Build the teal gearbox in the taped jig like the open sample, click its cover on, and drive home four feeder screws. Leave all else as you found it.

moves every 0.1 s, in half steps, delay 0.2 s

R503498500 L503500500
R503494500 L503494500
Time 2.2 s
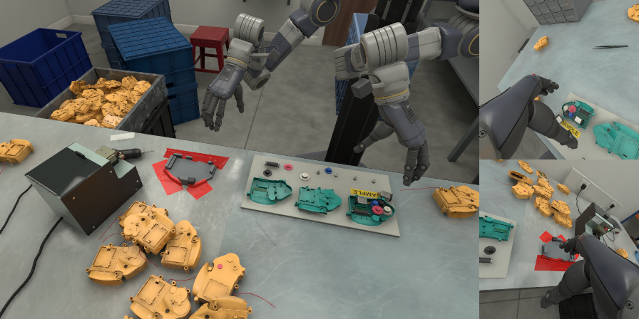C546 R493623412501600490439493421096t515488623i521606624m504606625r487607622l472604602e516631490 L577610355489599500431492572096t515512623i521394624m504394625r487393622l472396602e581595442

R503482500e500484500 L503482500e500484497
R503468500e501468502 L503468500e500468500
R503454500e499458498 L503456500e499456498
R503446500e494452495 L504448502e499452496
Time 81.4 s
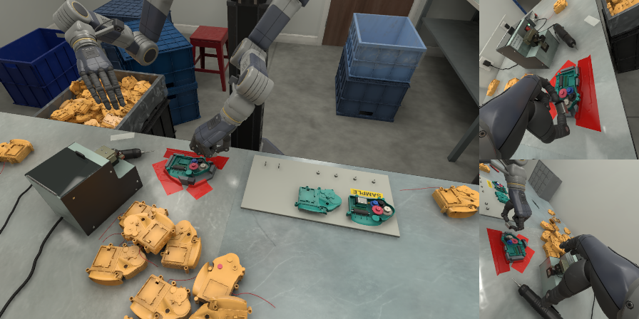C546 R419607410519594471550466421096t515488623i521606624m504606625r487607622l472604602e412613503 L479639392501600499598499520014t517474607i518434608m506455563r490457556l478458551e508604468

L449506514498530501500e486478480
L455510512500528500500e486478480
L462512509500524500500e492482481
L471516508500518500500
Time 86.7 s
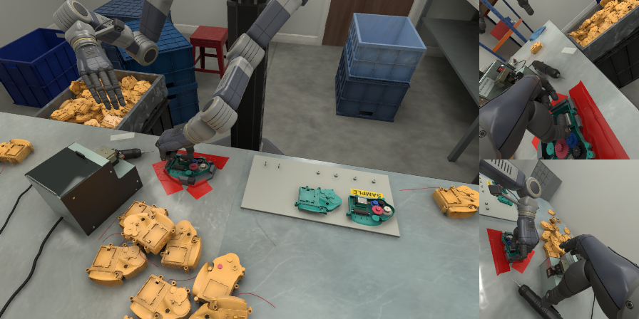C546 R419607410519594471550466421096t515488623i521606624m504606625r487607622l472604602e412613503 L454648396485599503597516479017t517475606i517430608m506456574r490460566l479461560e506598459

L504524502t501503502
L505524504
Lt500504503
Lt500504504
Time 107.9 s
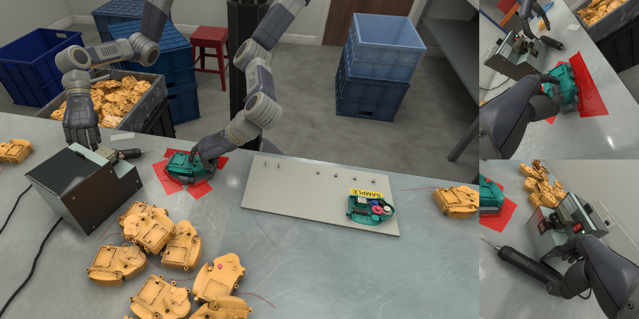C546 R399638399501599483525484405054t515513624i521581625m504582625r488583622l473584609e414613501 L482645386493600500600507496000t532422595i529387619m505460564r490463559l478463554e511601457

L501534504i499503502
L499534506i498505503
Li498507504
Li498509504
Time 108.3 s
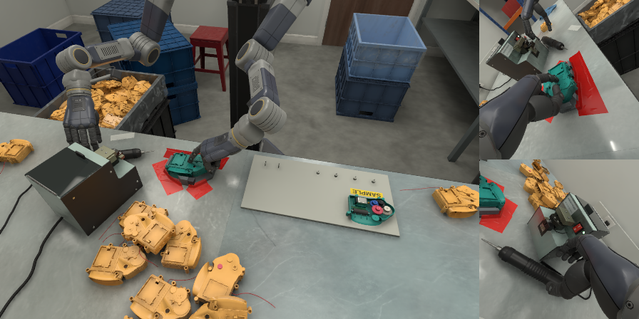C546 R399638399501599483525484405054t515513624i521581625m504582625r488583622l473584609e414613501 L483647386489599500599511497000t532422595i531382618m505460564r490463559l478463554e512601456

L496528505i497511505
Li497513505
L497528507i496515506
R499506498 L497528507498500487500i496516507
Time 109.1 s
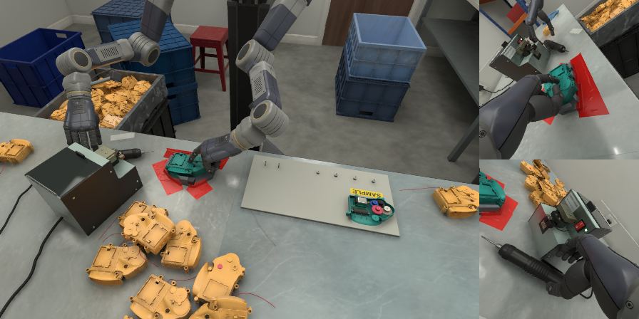C546 R398640399501599485525485404054t515513624i521581625m504582625r488583622l473584609e414613501 L482647386484599500599516496000t532422595i530386620m505460564r490463559l478463554e512601456

R500530500 L501526504499498508500i497517506
R501526502 L502524503500500507500
R500520500 L502520503499500506500
R502512499 L502518503500498503500
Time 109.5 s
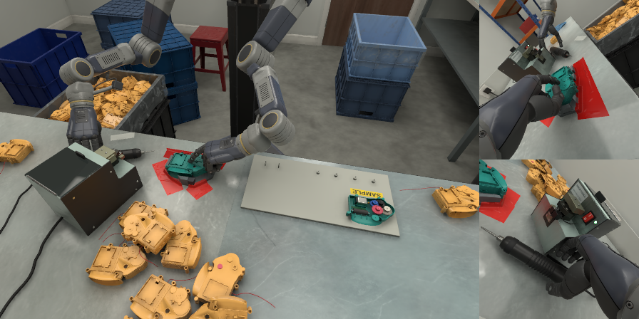C546 R398647399501599485525485404054t515513624i521581625m504582625r488583622l473584609e415614501 L481649386470596501595530496000t532422595i529389621m505460564r490463559l478463554e513602456

L502516503500498500500i497514504
L502514503499500498500
hold
Li498513503
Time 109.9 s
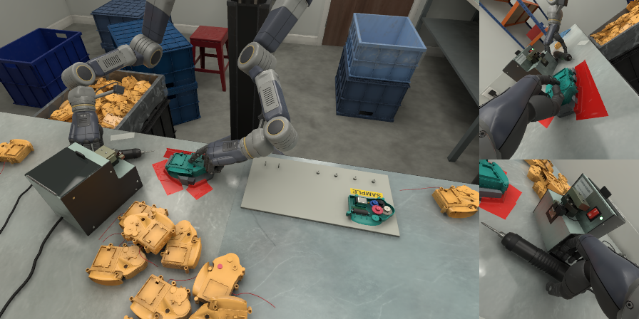C546 R398649399501599485525485404054t515513624i521581625m504582625r488583622l473584609e416615501 L481650387463593501593537497000t532422595i528390622m505460564r490463559l478463554e514602455

hold
Li499514503
hold
Rt500504500i500496500m500496500r500496500l500495500
Rt500505500i500495500m500495500r500495500
Ri500495500m500495500r500495500l500495500
Rt500504500i501500500m500495500r500495500l500495500 Li499514504
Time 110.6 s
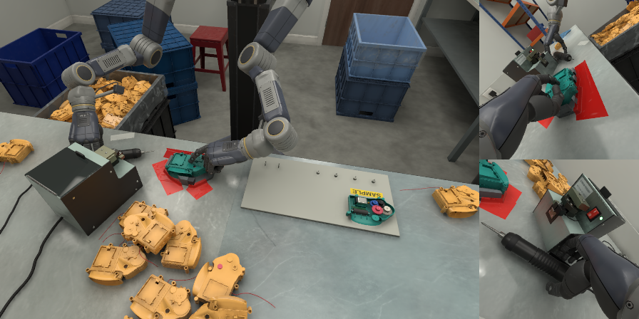C546 R398649398501599485525485404053t515513624i521581625m504581625r488582622l473583609e416615501 L481650387463593501593537496000t532422595i528391621m505460564r490463559l478463554e514602455

Rt500504500i500501500m500495500r500495500l500495500
Rt500504500m500498500r500495500l500495500
R501500502t500504500m500501500r500495500l500495500
Rt500501500i500499500m500499500r500497500l500499500 Li499513504
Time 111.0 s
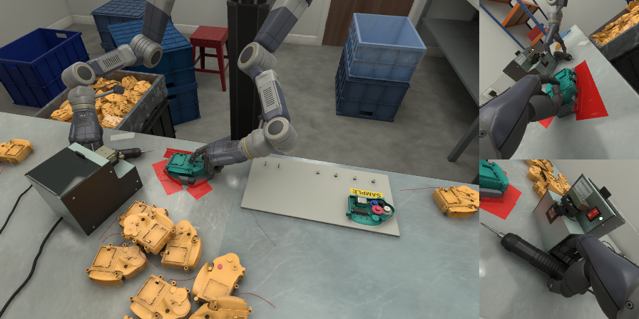C546 R398649398501599485525485404043t515519625i521578625m504575625r488575622l473575609e416615501 L481650387463593501593537496000t532422595i528390621m505460564r490463559l478463554e514602455

Rt500506499i500496500m500497500r500498500
Rt500510498i500494499m500496499r500498499
Rr500497499
Rt500511498i500495500m500495499l500498500
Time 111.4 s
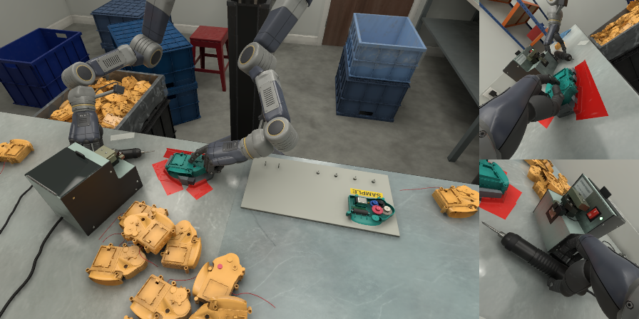C546 R398649399501599485525485404041t516520625i521577625m504574626r487573622l473572609e416615501 L481650386463593501593537496000t532422595i529390621m505460564r490463559l478463554e514602455

Ri500495500r500498500
hold
hold
Rr500497499
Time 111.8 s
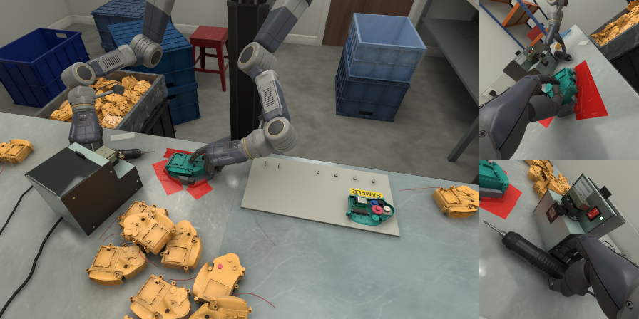C546 R398650399501599485525485404038t516522624i521575625m504574625r487572622l472571609e416615501 L481650386463593501593537496000t532422595i529390621m505460564r490463559l478463554e514602455

R503496500
R503488500
R500474500 Li499514505
R500456500
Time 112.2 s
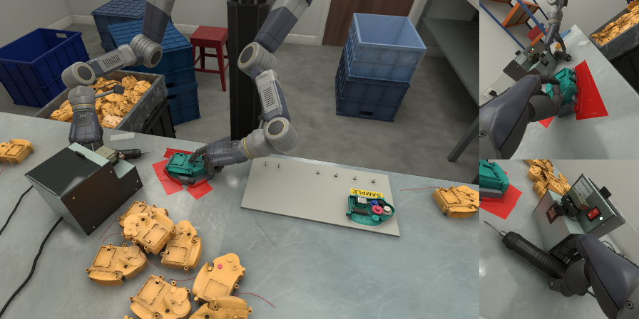C546 R398649399501599485525485404038t516521624i521575625m504573626r487572622l472571609e416615501 L481650386463593501593537496000t532422595i529390621m505460564r490463559l478463554e514602455

R503444500498500501500
R507436500495498506500 Li499514504
R513432498490494514500e490494502
R519438496487490519500
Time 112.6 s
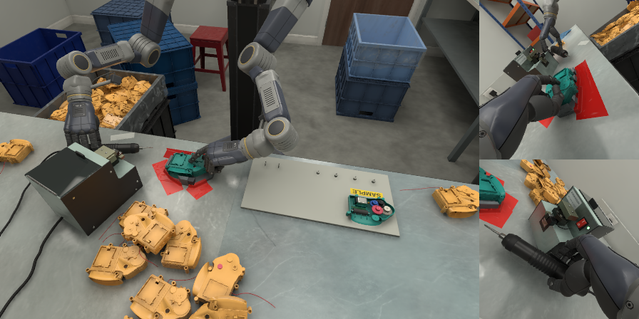C546 R398640398500599484526484405038t516521624i521575625m504573626r487572621l472571609e415614501 L481650386463593501593537497000t532422595i529390622m505460564r490463559l478463554e514602455

R522448497483488524500
R527456496481486525500
R527458496481484528500t498511498r501499500 Li499513503
R525460497481484528500
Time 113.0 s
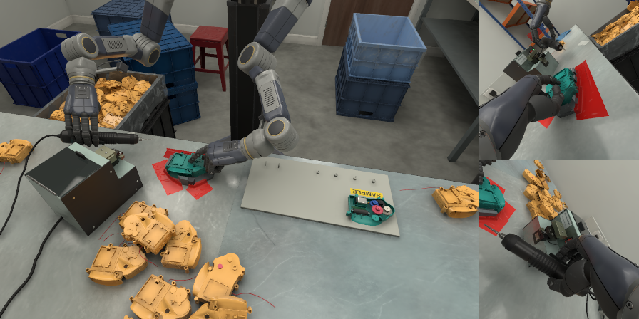C546 R402627397486595472536479409038t516521624i521575625m504573626r487572621l472571609e414614502 L481650386463593501593537497000t532422595i529391622m505460564r490463559l478463554e514602455

R525460497480486527500 Li499512503
R525460497481486525500
R525460497482486527500
R524460496481486528500
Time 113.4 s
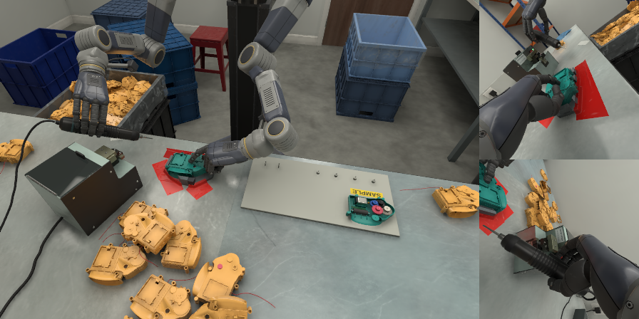C546 R406618396471585456551475418038t515521624i521575625m504573626r488572622l472571609e418616505 L481650386463593501593537497000t532422595i529390621m505460564r490463559l478463554e514602455

R524462496480486527500 Li498513503
R522462497480486527500
R522462497481486528500
R524462496482486527500
